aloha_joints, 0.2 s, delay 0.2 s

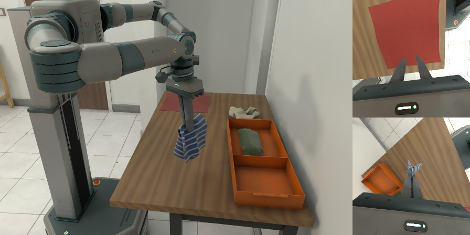R joints 90 60 -91 115 84 -85 10, 566 -337 198, 12 0 -99, -71 70 -8, 3. L joints 91 68 -113 117 -98 68 -40, 488 389 82, 0 -5 -100, -100 0 0, 36. Torso joints 770. Base. Camera 639 -1117 625, -13 88 -45, 99 14 -1
[1.597, 1.188, -1.969, 2.045, -1.708, 1.194, -0.700, 0.28, 1.565, 1.051, -1.589, 2.010, 1.458, -1.479, 0.166, 0.02, 0.770, 0.000, 0.000, 0.000]

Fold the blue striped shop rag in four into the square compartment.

[1.596, 1.188, -1.969, 2.044, -1.708, 1.194, -0.700, 0.28, 1.571, 1.040, -1.579, 1.931, 1.428, -1.447, -0.133, 0.01, 0.771, 0.000, 0.000, 0.000]
